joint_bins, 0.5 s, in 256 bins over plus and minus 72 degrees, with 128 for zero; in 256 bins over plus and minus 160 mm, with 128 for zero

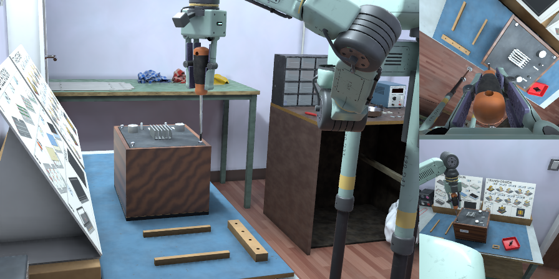R joints -72 118 60 102 54 110 -81, 607 71 309, 0 0 -100, 59 -81 0, 29. Torso joints 611. Base. Camera 869 1120 441, -25 -94 -24, -97 25 4

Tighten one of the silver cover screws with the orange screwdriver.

130 124 127 130 131 130 91 0 128 128 128 128
